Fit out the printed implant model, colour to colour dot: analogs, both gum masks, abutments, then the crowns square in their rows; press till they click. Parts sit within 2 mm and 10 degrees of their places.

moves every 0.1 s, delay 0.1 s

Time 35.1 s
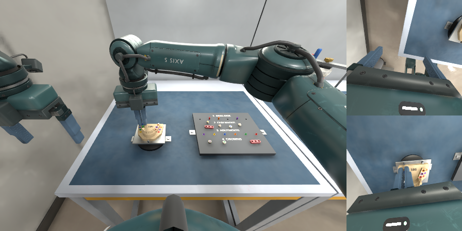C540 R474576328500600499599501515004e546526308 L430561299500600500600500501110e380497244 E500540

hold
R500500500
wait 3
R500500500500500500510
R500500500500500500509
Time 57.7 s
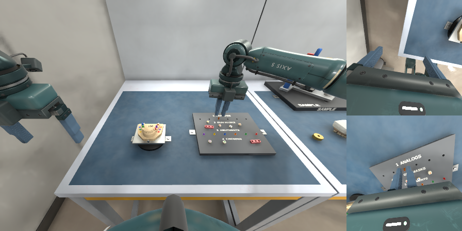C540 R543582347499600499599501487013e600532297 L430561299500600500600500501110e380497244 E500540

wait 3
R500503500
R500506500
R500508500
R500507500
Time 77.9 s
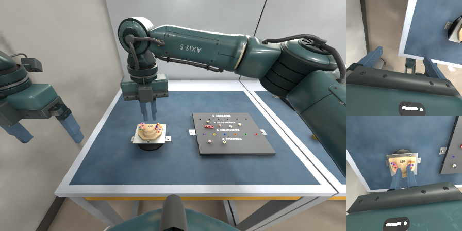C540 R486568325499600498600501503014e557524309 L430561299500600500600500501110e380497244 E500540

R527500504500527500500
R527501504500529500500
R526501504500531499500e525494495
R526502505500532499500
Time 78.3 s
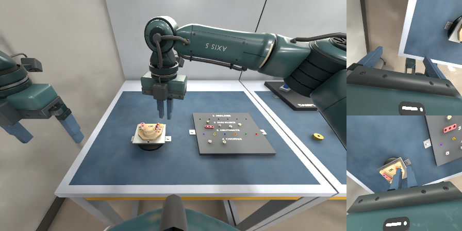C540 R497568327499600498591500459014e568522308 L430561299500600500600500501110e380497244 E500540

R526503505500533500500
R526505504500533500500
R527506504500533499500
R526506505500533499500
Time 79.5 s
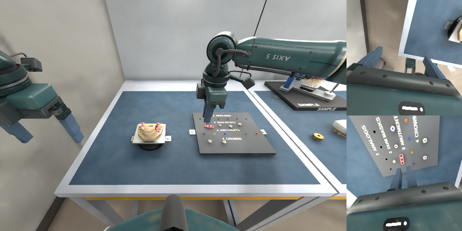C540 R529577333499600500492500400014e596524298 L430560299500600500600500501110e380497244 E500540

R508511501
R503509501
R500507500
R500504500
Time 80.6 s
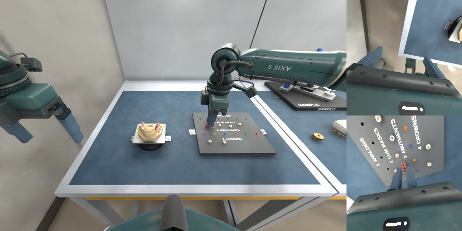C540 R531581333500600500489500401014e597526297 L430560299500600500600500501110e380497244 E500540

R499508500
R500509500
R500507500
R500505500
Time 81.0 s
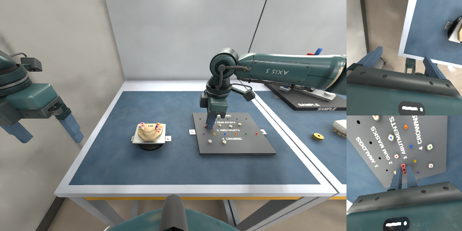C540 R531585334500600500489500401014e597527298 L430560299500600500600500501110e380497244 E500540

hold
R500501500
R500500500500500500486
hold
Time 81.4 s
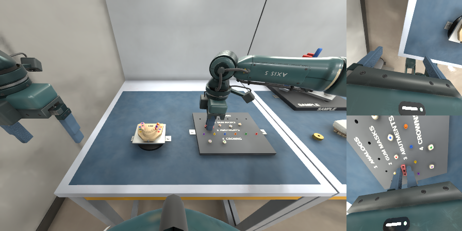C540 R531585333500600500489500401011e597528298 L430560299500600500600500501110e380497244 E500540

R500500500
hold
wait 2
R500496500
R500492500
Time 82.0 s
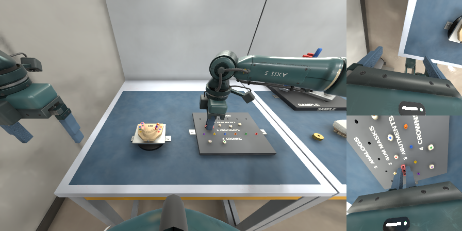C540 R531584333500600500489500401010e597527298 L430560299500600500600500501110e380497244 E500540

R498488500500498500500
R495484499500495500500
R487481497500488500500
R478480495500482500500
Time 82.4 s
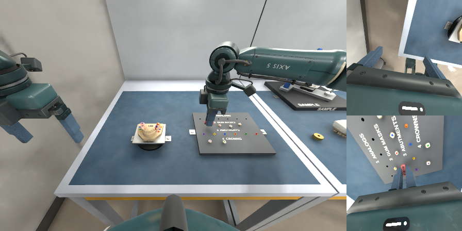C540 R528578333499600500499500400010e595525299 L430560299500600500600500501110e380497244 E500540

R472482494500477500500
R470485494500473501500
R469487494499471501500
R468489494500470500500e474493509
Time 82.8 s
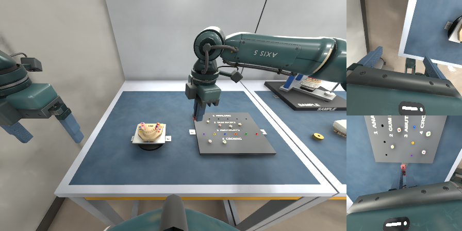C540 R515571330499600499537500407010e586522303 L430560299500600500600500501110e380497244 E500540

R467493493500469500500
R467495493500469500500
R467497493500469500500
R467499493500470501500
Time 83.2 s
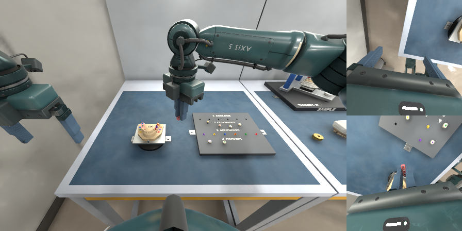C540 R499569327500600499579500438010e573521306 L430561299500600500600500501110e380497244 E500540

R467500493500473501500
R469501494501476500500
R475503495501481500500
R483504496500486501500
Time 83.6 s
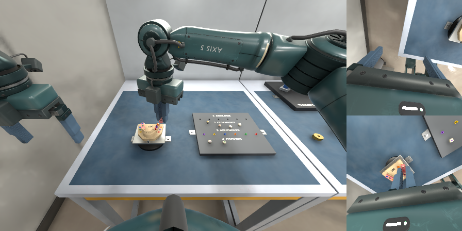C540 R488569324500600500594500465010e561522308 L430561299500600500600500501110e380497244 E500540

R491505498500492501500
R496505499500497500500
R499505500
R500504500
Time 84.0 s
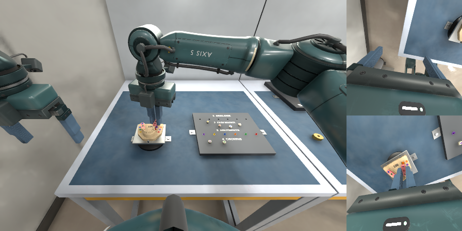C540 R485572324500600499596500472010e559524309 L430561299500600500600500501110e380497244 E500540

R500502500
hold
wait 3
R500503500
R500506500
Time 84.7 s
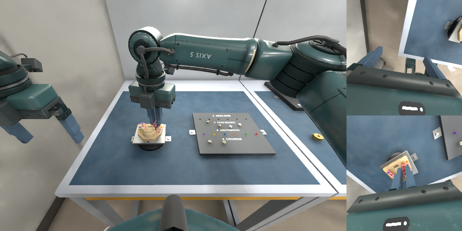C540 R485573324499600499596500472010e559524309 L430561299500600500600500501110e380497244 E500540

R500506500
R500505500
hold
hold
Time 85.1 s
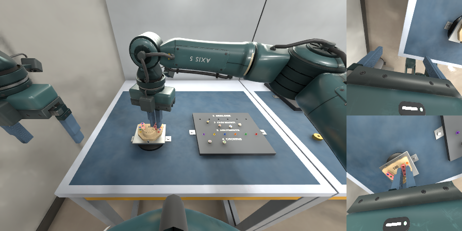C540 R485575324499600499596500472010e559525309 L430561299500600500600500501110e380497244 E500540

hold
R500501500
R500503500
hold
R501501501
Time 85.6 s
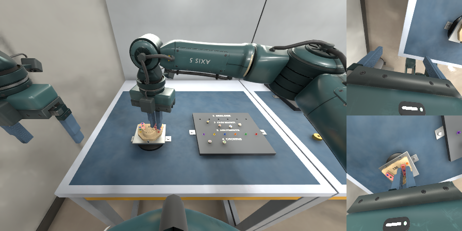C540 R485575324499600499596500472010e559526309 L430561299500600500600500501110e380497244 E500540

hold
hold
R500501500
R500502500
hold
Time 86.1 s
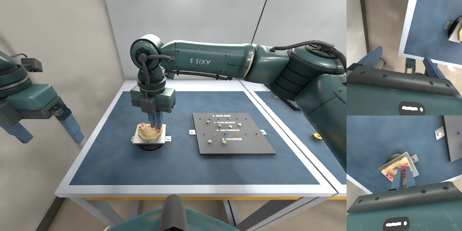C540 R486576324499600499596500472010e560526309 L430561299500600500600500501110e380497244 E500540

hold
hold
R499501500499500500510
R499501500499500500507
hold
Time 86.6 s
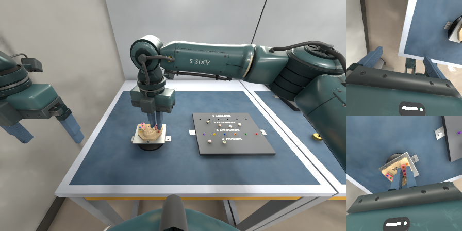C540 R485576324500600499596500472017e559526309 L430561299500600500600500501110e380497244 E500540

hold
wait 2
R500495500500500500496
R501489500
R505483500
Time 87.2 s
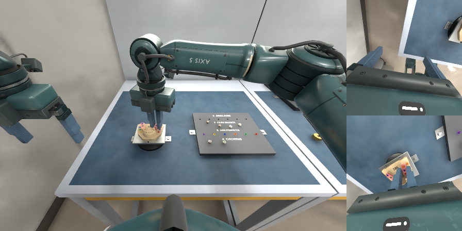C540 R486573324500600499596500472013e559525309 L430561299500600500600500501110e380497244 E500540

R513482500
R528486501
R543492503
R550498503500499500500e546500491
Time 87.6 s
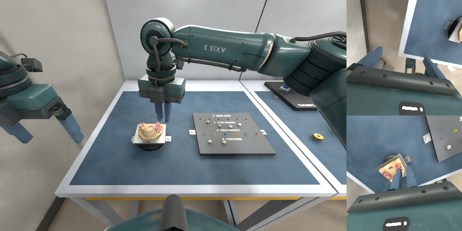C540 R500568325499600499596500472013e570523307 L430561299500600500600500501110e380497244 E500540

R550503503e547502488
R550508503
R548513503500500500500
R546516502
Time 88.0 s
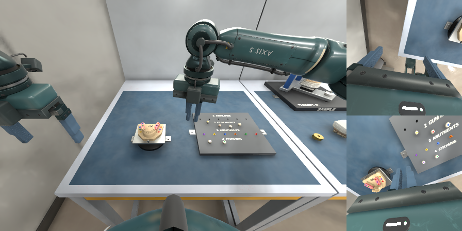C540 R519571326499600499596501472013e590526302 L430561299500600500600500501110e380497244 E500540

R543517502
R533516502
R521515501500499499500
R510513500
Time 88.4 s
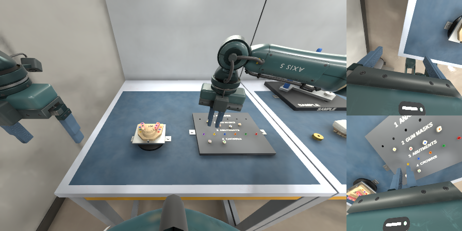C540 R534579326499600499596501473013e602531296 L430561299500600500600500501110e380497244 E500540

R504511500
R501508501
R500506500
R500503500
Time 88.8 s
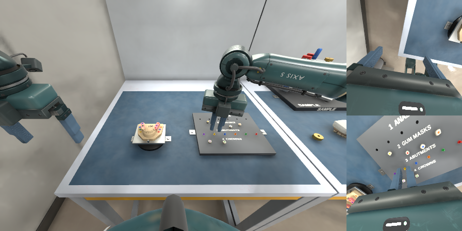C540 R534582327499600499596500473013e603533295 L430561299500600500600500501110e380497244 E500540

hold
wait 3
R500503500
R500507500
R500508500
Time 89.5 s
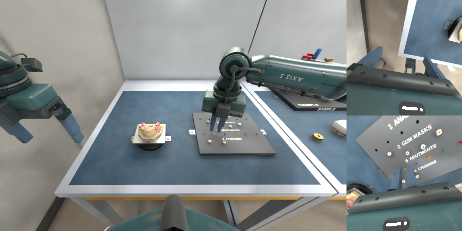C540 R534583327499600500596500473013e603533295 L430561299500600500600500501110e380497244 E500540

R500507500
R500505500
R500503500
hold
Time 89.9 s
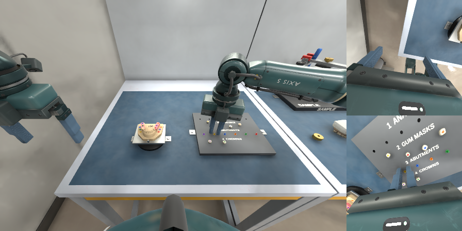C540 R534585327500600500596500473013e603534295 L430561299500600500600500501110e380497244 E500540

hold
R500500500500500500487
hold
hold
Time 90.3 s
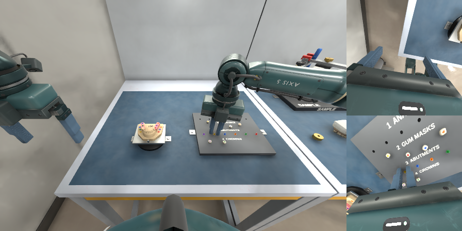C540 R534586327500600499596500473004e603535295 L430561299500600500600500501110e380497244 E500540

hold
hold
hold
R500495500
R499489500
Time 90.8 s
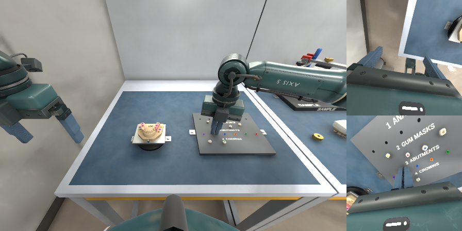C540 R534585327500600500596500473003e603534295 L430561299500600500600500501110e380497244 E500540

R495484499500499500500
R488481499500498500500e490488505
R475480499500495500500e480486511
R462481498499493500500e470486516
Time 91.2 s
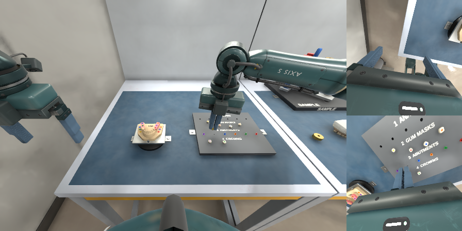C540 R526576326499600499598500479003e598530298 L430560299500600500600500501110e380497244 E500540

R455483497499492500500
R454485497500491500500
R453487497500490501500
R453488498500490501500
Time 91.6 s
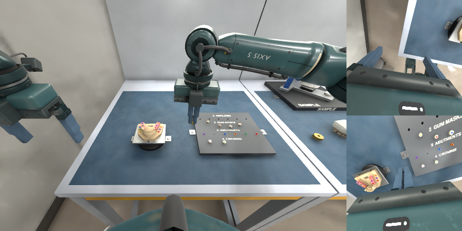C540 R506570325500600498600500492003e581525305 L430560299500600500600500501110e380497244 E500540

R453491498500490500500
R453494497501490500500
R453498497501490501500
R456500497500491501500
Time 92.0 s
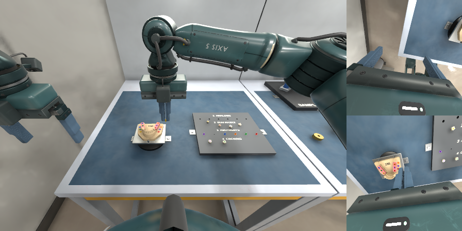C540 R488567324500600499600500506003e561523309 L430560299500600500600500501110e380497244 E500540

R465502498500492500500
R475503498500494500500
R485505499500497501500
R491506500
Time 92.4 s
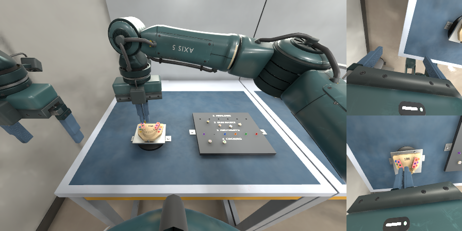C540 R476569323500600498599501515003e549524308 L430560299500600500600500501110e380497244 E500540

R496506500
R499505500
hold
hold
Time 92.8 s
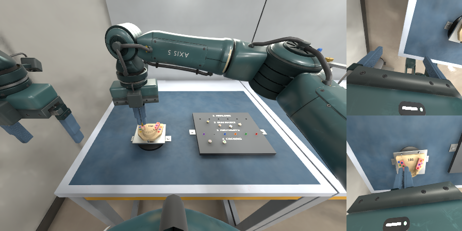C540 R475571323499600498599501515003e549525309 L430560299500600500600500501110e380497244 E500540

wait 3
R500503500
R500505500
R500506500
R500505500
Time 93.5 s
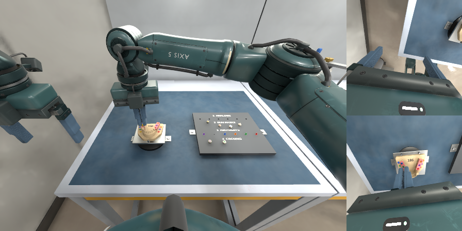C540 R475572323499600498599501514003e549526309 L430560299500600500600500501110e380497244 E500540

R500504500
hold
hold
hold
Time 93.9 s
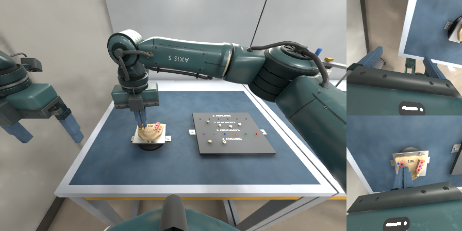C540 R475573323499600498599501514003e549526309 L430560299500600500600500501110e380497244 E500540

R500502500
R500504500
R500506500
R500509500
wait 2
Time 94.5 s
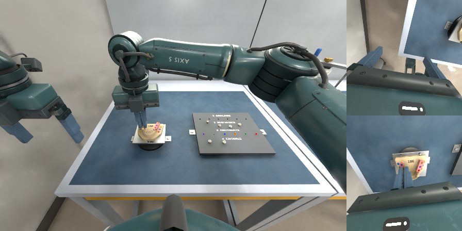C540 R475574323499600498599501514003e549527309 L430560299500600500600500501110e380497244 E500540

R500503500
R500499500
R500498500
hold
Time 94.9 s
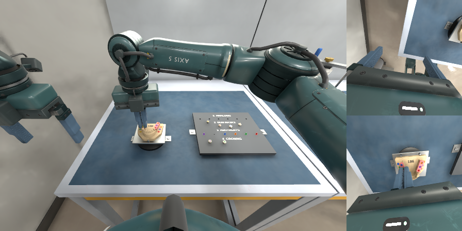C540 R475574323499600498599501514003e549526309 L430560299500600500600500501110e380497244 E500540

hold
hold
R500500500
hold
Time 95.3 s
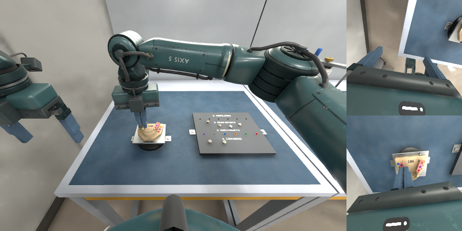C540 R475574323499600498599501514003e549527309 L430560299500600500600500501110e380497244 E500540

hold
hold
R500500500500500500510
hold
hold
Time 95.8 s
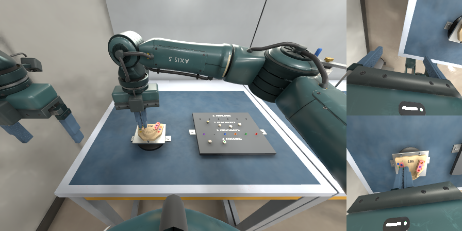C540 R475574323499600498599501514011e549527309 L430560299500600500600500501110e380497244 E500540

hold
hold
hold
R500494500
R501487500
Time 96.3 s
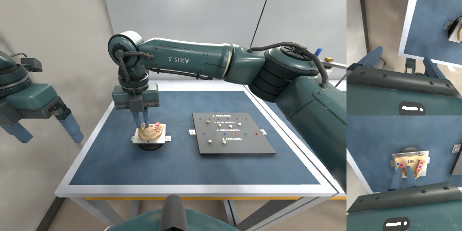C540 R475573323499600498599501514013e549526309 L430560299500600500600500501110e380497244 E500540

R509485500
R519488501
R534493502
R545497502
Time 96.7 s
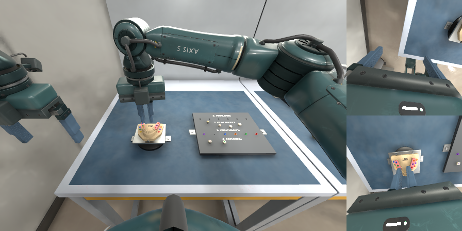C540 R484568323499600499599501515013e557524309 L430561299500600500600500501110e380497244 E500540

R550500502
R551502502
R551504502
R550505502
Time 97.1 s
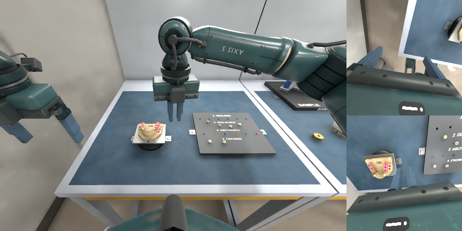C540 R508569324499600499599501514013e578526306 L430560299500600500600500501110e380497244 E500540

R550506502
R550507502
R550508502e541506479
R549508502
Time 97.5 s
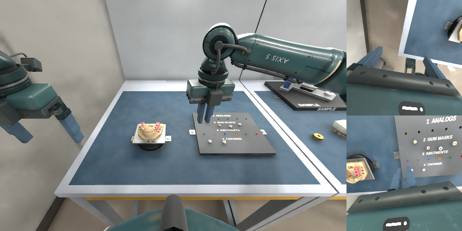C540 R530572325499600499599501515013e597530299 L430560299500600500600500501110e380497244 E500540

R550507502501500500500
R550507502
R549507502
R545508502
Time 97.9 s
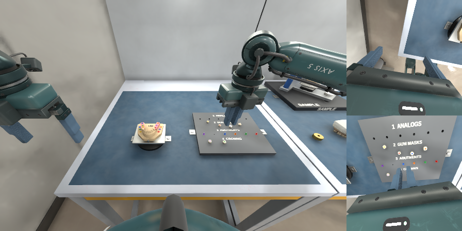C540 R549575326499600500599502515013e613534287 L430560299500600500600500501110e380497244 E500540

R535510502500500499500
R524511501
R512511500
R504510500
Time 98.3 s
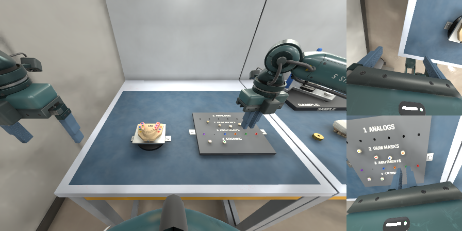C540 R560579327499600500599501515013e619537280 L430560299500600500600500501110e380497244 E500540

R501508500
R500506500
hold
hold
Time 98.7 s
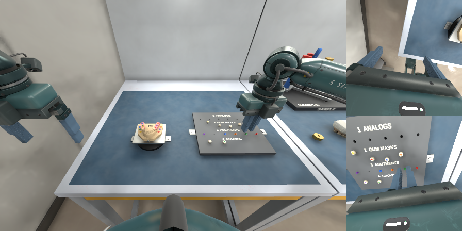C540 R561582327499600500599501515013e619538280 L430560299500600500600500501110e380497244 E500540

hold
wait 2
R500503501
R500507501
R500508500
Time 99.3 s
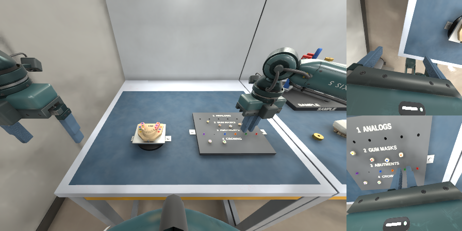C540 R561584327499600500599501515013e619538280 L430560299500600500600500501110e380497244 E500540

R500507500
R500505500
R500503500
hold
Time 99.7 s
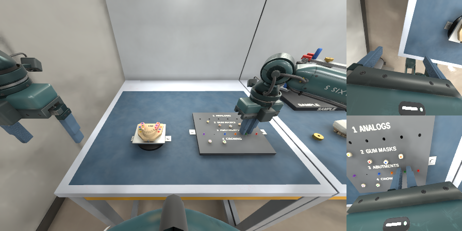C540 R561585327499600500599501515013e619539280 L430560299500600500600500501110e380497244 E500540

hold
R500500500500500500487
hold
hold
hold
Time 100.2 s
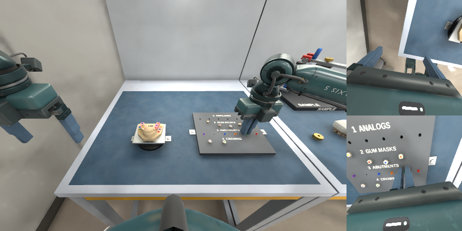C540 R561585327499600500599501515003e619539280 L430560299500600500600500501110e380497244 E500540

hold
hold
R500495500e499493500
R499489500e499493501
R494483500e497494504
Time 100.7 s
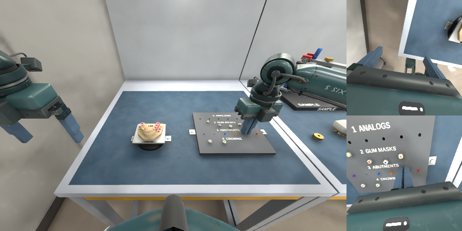C540 R560583327499600500599501515003e619537280 L430560299500600500600500501110e380497244 E500540

R486482500e493493509
R471484500e483492519
R457486499e475489526
R451489499
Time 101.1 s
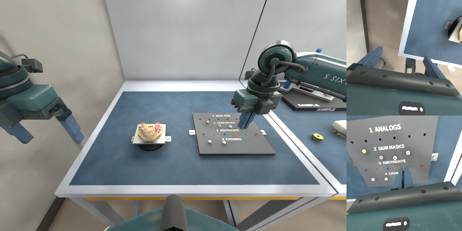C540 R551577327499600500599501515003e612534287 L430560299500600500600500501110e380497244 E500540

R449490499
R450492500
R449492500
R449492499499500501500
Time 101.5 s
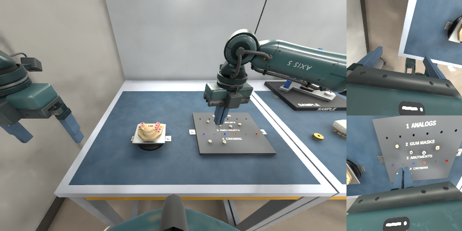C540 R529573326500600499599500515003e596530299 L430560299500600500600500501110e380497244 E500540

R450491499
R450491499e456489516
R449492499e454488513
R450495499
